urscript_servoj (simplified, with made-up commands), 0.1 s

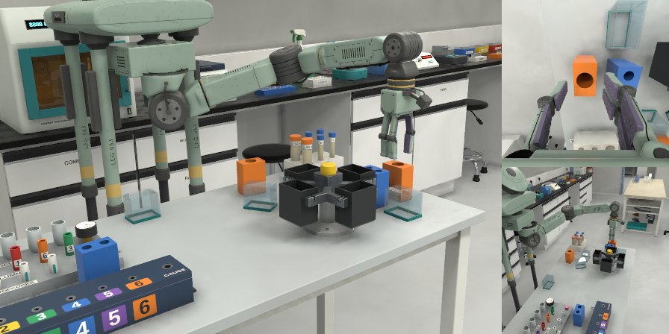R joints -65 107 90 61 75 98 6, 754 354 931, 0 0 -100, -3 -100 0, 54. Torso joints 592. Base. Camera 1644 -695 1302, -79 54 -29, 57 82 -4
servoj([-1.1412, 1.8663, 1.5671, 1.0581, 1.3111, 1.7162, 0.0962])
rq_move(139)
set_torso([0.592])
set_base([0.000, 0.000, 0.0000])

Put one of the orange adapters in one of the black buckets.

set_base([0.000, 0.000, 0.0002])
